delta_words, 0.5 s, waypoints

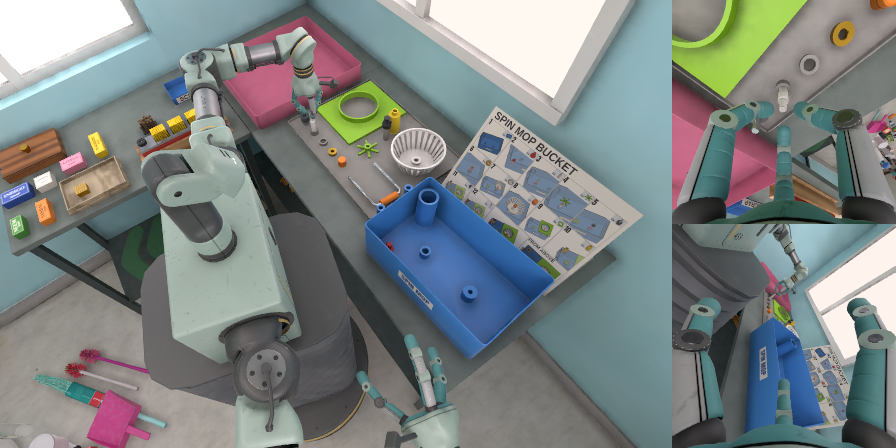R 64 693 130, -33 7 94, 87 -38 33, 142, tips 0 -82 147, 71 41 147, -71 41 147. L -152 873 964, 0 100 0, 33 0 -94, 27, tips 0 21 146, 19 -11 147, -19 -11 146. Base. Camera 984, -7 86 51, 100 8 0

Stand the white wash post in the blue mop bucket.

L right 1 down 49 away 1 close 1t500499499i500500499m500500500 B500500500
